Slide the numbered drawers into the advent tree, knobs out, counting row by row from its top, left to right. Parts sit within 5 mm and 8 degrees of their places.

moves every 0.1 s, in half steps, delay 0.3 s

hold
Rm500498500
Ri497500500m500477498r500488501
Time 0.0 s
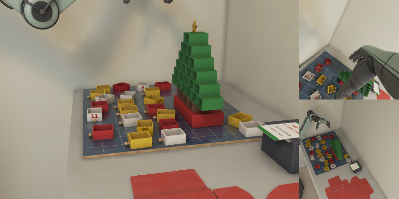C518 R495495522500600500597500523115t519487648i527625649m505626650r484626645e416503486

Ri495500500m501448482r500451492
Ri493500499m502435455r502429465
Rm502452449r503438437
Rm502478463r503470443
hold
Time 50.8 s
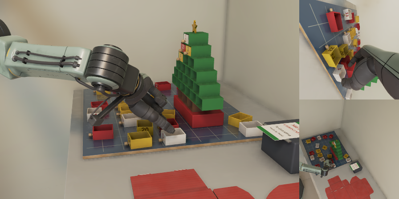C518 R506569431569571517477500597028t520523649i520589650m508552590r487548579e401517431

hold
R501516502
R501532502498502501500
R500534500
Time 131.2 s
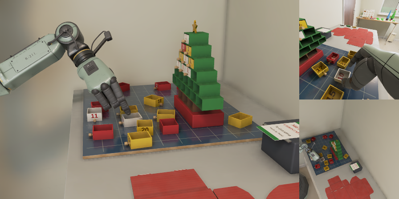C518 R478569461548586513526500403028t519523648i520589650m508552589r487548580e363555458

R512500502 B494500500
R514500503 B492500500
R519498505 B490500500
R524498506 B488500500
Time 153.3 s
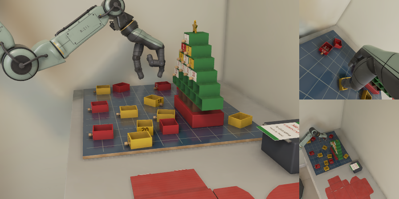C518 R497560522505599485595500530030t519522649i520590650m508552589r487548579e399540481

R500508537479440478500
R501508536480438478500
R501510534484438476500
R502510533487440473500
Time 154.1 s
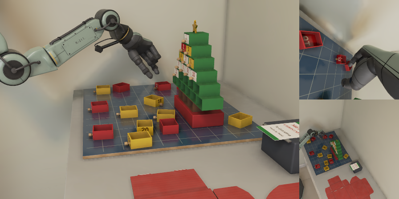C518 R499562539556580481532500595030t519522649i520590650m508552589r487548579e392543480

R509514529501454476500
R509518529504454477500
R510520526505458481500
R507522517504474488500
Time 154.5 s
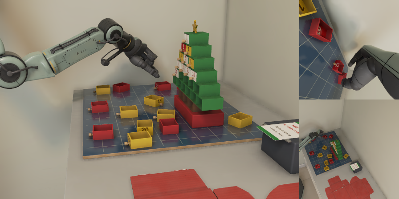C518 R502564547574567505493500600030t519522649i520590650m508552589r487548579e391545477

R504520505502490495500
R500510500
R499502498500498500500
hold
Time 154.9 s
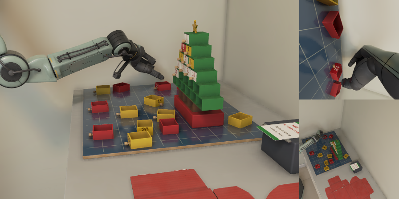C518 R504569553578557526469500595030t519522649i520590650m508552589r487548579e394544475

R500500500
R501502502
R501516502
R501530502498502501500
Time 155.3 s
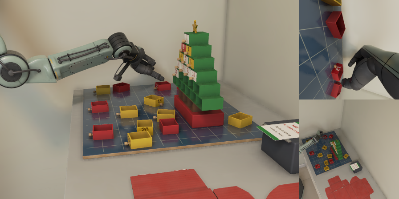C518 R504569553578557527468500595030t519522649i520590650m508552589r487548579e394544475

R503534501
R500530500
R500520500
R500512500
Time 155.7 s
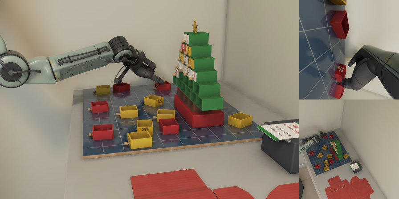C518 R504574553578558526468500595030t519522649i520590650m508552589r487548579e394544475

R500506500
hold
hold
hold
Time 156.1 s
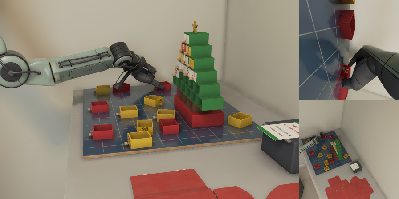C518 R504578553578558526468501595030t519522649i520590650m508552589r487548579e394544475

R500500500t500504500i500495500
R500502500t500506500i500494500
Ri500494500
Rt500505500i500493500
Rt501503499i501495499
Rt501507498i501492498m500500497r500500498
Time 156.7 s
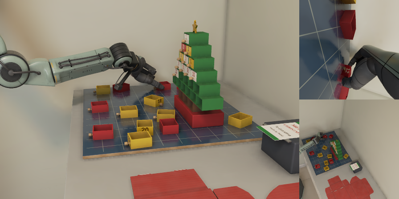C518 R504578553578557526468500595025t519526649i520587650m508552589r487548579e394544475

Rt501510498i501489497m500500496r500500496
R500496500t501511498i501490498
R500478500i501490498m500500496r500500496
R499458496m500500496r500500497
R494452479502500499500m500500496r500500497
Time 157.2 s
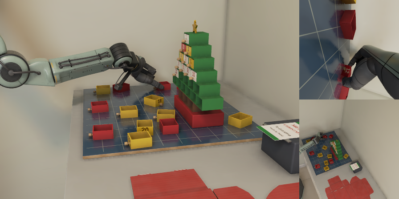C518 R504578553578558526468500595023t519526648i520584650m508553586r487549577e394544475

R489454457503500497500m500500496r500501497
R482462432502502495500
R477470410502502493500m500500496r500501497
R477478399503500490500
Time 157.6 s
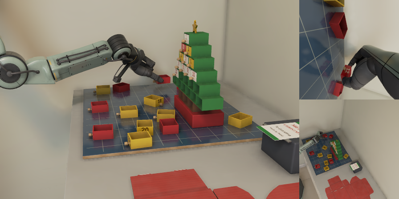C518 R503570550578557526468500595023t519526648i520584650m508553582r487549573e393544474

R482482400503500490500m500501497r500501497
R485486398503502490500
R492486398503502490500
R497486396503500490500r500501499
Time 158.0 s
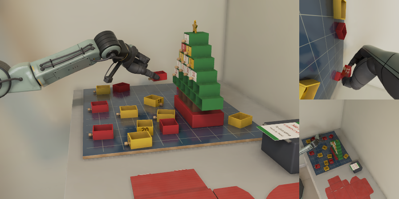C518 R499563533581552527469500595023t519526648i520584650m508553578r487550570e385549466

R504484397503500490500
R511486397503502490500
R514486400503502490500
R523488416502502493500
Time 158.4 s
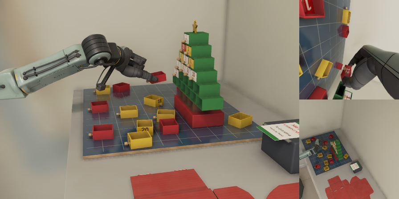C518 R497559507585544528469500595023t519526648i520584650m508554576r487551567e378552458

R529490437500502496500
R528496467
R522500491
R512500502
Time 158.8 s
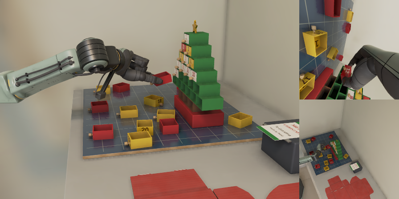C518 R501555488588538528470500595023t519526648i520584650m508554576r487551567e379552453

hold
R500498500
hold
R502498499
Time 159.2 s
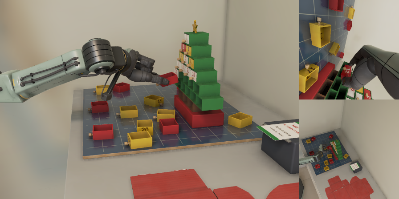C518 R505555485588538528470500595023t519526648i520584650m508554576r487551567e383550451

R512496502
R519494505499500498500
R517494506
R510500503
R504506499
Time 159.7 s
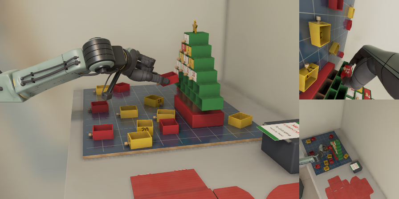C518 R505555485588538528470500595023t519526648i520584650m508554576r487551567e384550451

R504508494499500503500
R507504497498500505500
R512496502497502508500
R519488510495508515500
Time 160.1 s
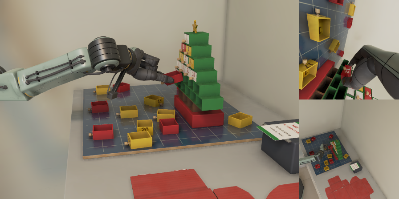C518 R508555486588538528470501595023t519526648i520584650m508554576r487551567e386549451

R525482514494512522500
R529484514496514523500
R529490512497514519500
R517494506497508510500
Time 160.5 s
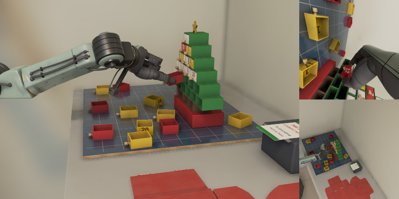C518 R510555486587543526471501596023t519527648i520584650m508554576r487551567e390547452

hold
hold
hold
hold
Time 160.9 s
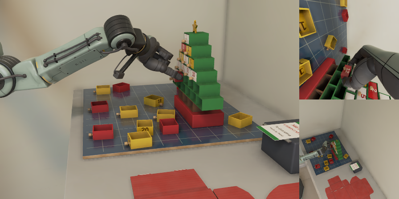C518 R516552489581556516481501598023t519527648i520584650m508554576r487551567e398544454

Rt500505499i501495499
Rt499500500i500499500
Rt500499500i500501500
hold
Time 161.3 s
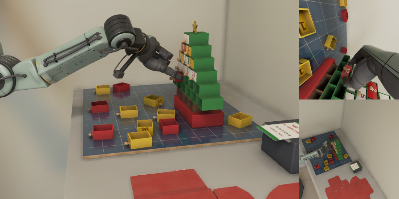C518 R516552488581556516481501598023t519527648i520584650m508554576r487551567e398544454

Rt500499500i500501500
Rt500499500i500501500
Rt500497500i500503500
hold
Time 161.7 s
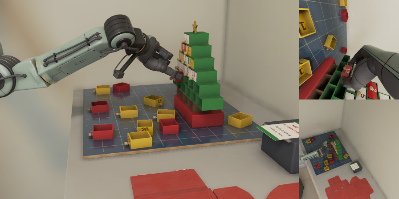C518 R516552488581556516481501598026t519525649i520586650m508554576r487551567e397544453

Rt500499500m500499503r500499502
Rm500499507r500499506
R488500498m500498509r500497508
R470500495m500499508r500497508
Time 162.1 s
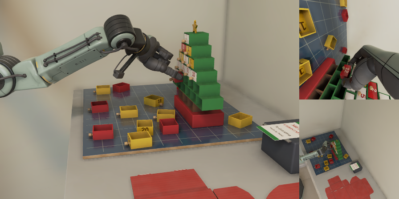C518 R516552488581556516481501598029t519523649i520589650m508554576r487551567e397544453

R460506501501500502500m500500506r500499506
R459514516m500501504r500500504
R471518529
R485514538r500500502
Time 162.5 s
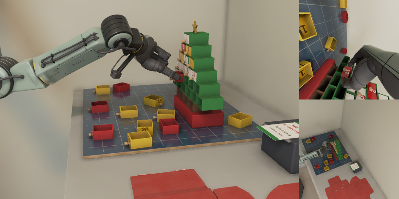C518 R514552488581556516481501598029t519523649i520589650m508552584r487549574e395545453

R502506533501500502500m500500501r500500501
R518500519
R524496508
R523496504
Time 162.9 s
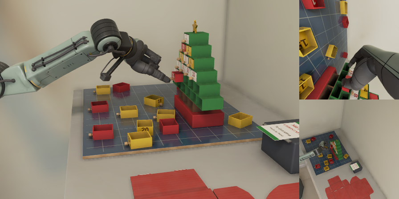C518 R506555493581557516481500598029t519523649i520590650m508552589r487548579e388548455

R519500503t501500500
R512498504
R505500502
R503500501
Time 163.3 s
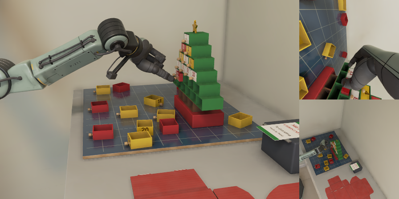C518 R511555496580557516481500598029t519523649i520590650m508552589r487548580e393546456

hold
R500500500t499501500
Rt499502500
R490500497
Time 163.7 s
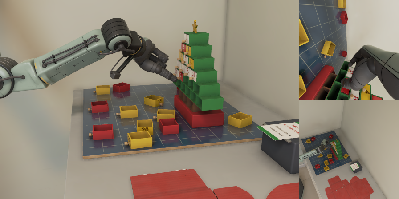C518 R513555497580557516481500598030t520522649i520590650m508552589r487548580e394546456

R472500494
R453502480
R443506458
R436510441t500499500
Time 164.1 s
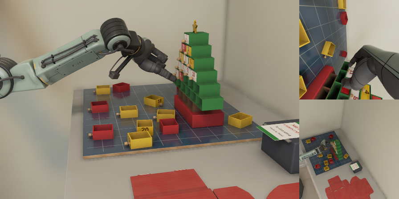C518 R512555496580557516481500598029t520522649i520590650m508552589r487548580e394546456

R434512431500502500500
R434514425
R434514425500502500500
R436514424
